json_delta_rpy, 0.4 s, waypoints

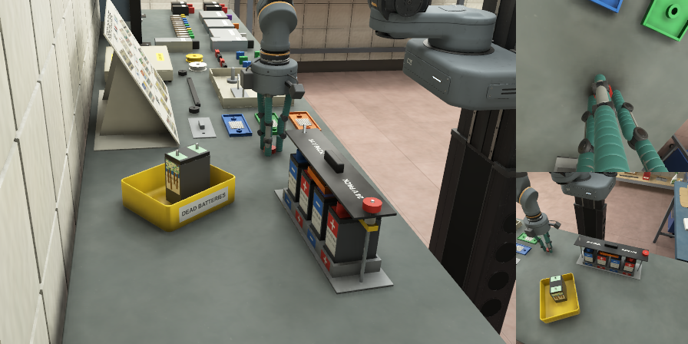R 477 -13 17, 0 0 -100, -45 -89 0, 26. Camera 779 1178 561, -20 -87 -45, -98 21 4

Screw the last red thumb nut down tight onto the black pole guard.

{"arm": {"position": {"x": -3.0, "y": 50.0, "z": 83.3}, "rotation": {"roll": 0.1, "pitch": 0.0, "yaw": 19.1}, "grip": 0.15}}
